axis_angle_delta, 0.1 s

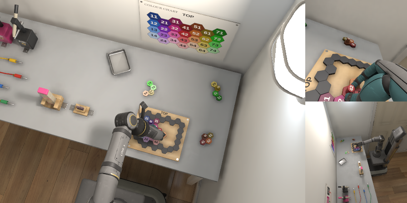R 425 -90 830, 35 -4 -94, -36 -93 -9, 5, tips 13 27 104, 13 52 106, 6 37 57. Base. Camera 133 -147 2144, 29 8 -95, 26 -96 0

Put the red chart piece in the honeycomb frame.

position: 0.0 0.0 0.0; gripper: 1.1; thumb: 0.0 -0.5 0.0; index: -0.1 0.6 0.0; middle: 0.0 0.0 0.1
base: 0.0 0.0 0.0
